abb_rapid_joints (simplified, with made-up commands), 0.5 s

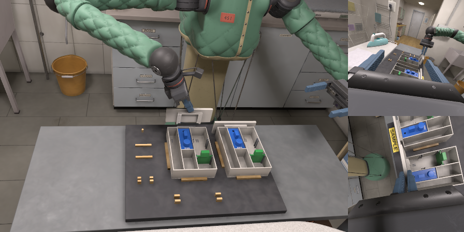R joints 106 71 -107 119 -65 64 -47, 656 -297 162, 1 50 -86, 100 -2 0, 9. L joints 49 40 -35 109 115 -47 139, 781 77 294, 17 -98 -7, -99 -17 1, 110. Torso joints 656. Camera 1407 -528 825, -72 17 -67, 13 98 11
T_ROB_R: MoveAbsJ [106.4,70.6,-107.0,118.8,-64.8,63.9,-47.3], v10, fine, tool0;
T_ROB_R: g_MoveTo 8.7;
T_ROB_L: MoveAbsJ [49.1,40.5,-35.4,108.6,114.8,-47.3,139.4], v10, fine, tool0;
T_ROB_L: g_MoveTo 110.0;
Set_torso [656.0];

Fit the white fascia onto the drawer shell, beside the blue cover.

T_ROB_R: MoveAbsJ [105.0,71.6,-107.3,120.3,-66.0,62.8,-47.2], v50, fine, tool0;
T_ROB_R: g_MoveTo 0.4;
